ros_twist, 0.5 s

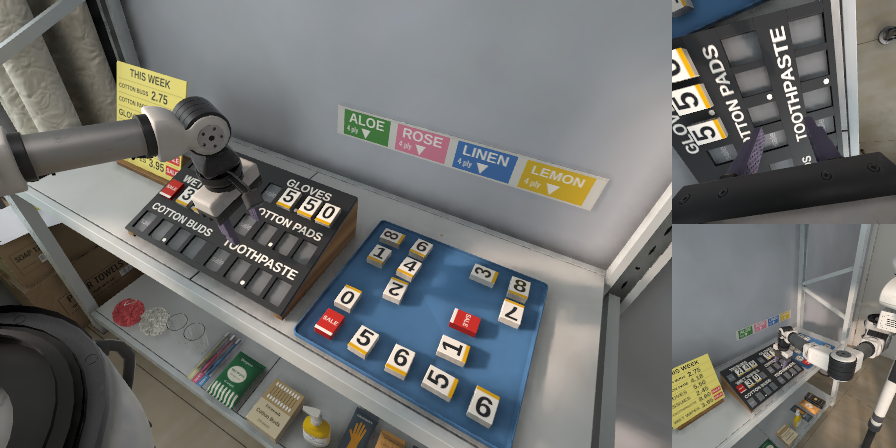R 653 249 103, 20 -1 -98, -98 4 -20, 54. Base. Camera 277 -149 567, 66 36 -66, 50 -87 2

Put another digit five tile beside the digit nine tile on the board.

twist: {linear: {x: -0.049, y: -0.287, z: -0.020}, angular: {x: 0.02, y: 0.21, z: -0.03}}
gripper: {position: 0.054}
cmd_vel: {linear: {x: 0.000, y: 0.000}, angular: {z: 0.000}}
